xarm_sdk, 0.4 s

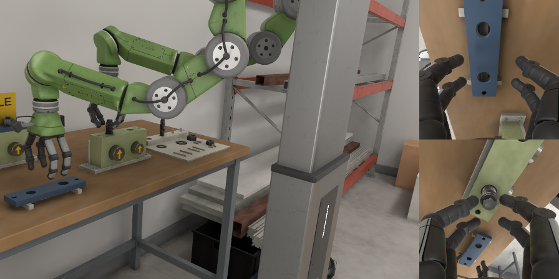R 501 163 143, 0 0 -100, -86 -52 0, 28, tips 18 -21 146, 18 22 147, -18 21 146, -18 -21 146. L 436 414 68, 0 0 -100, 100 0 0, 70, tips 18 44 147, 18 -42 147, -18 -42 147, -18 43 147. Base. Camera -428 957 426, 54 -80 -25, -81 -58 9
right.set_servo_cartesian([501.0, 163.1, 142.6, -179.9, 0.2, -58.8])
right.set_gripper_position(186)
right.move_thumb(18.0, -21.4, 146.1)
right.move_index(18.4, 22.3, 147.2)
right.move_middle(-18.4, 21.1, 146.2)
right.move_ring(-18.4, -21.2, 146.3)
left.set_servo_cartesian([436.2, 414.4, 67.9, -179.9, 0.2, 90.2])
left.set_gripper_position(472)
left.move_thumb(18.4, 43.6, 147.1)
left.move_index(18.4, -42.5, 146.9)
left.move_middle(-18.4, -42.5, 146.9)
left.move_ring(-18.4, 42.6, 146.8)
base.move(0.0, 0.0, 0.0)

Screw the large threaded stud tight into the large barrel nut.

right.set_servo_cartesian([492.9, 150.7, 142.2, -179.9, 0.2, -9.8])
right.set_gripper_position(188)
right.move_index(18.4, 22.2, 147.2)
right.move_middle(-18.4, 20.8, 145.9)
right.move_ring(-18.4, -20.7, 145.7)
left.set_servo_cartesian([436.4, 414.4, 67.8, -179.9, 0.1, 90.2])
left.set_gripper_position(474)
left.move_thumb(18.4, 43.4, 147.1)
left.move_index(18.4, -42.8, 146.9)
left.move_middle(-18.4, -42.8, 146.9)
left.move_ring(-18.4, 42.9, 146.9)
base.move(0.2, 0.0, 0.0)
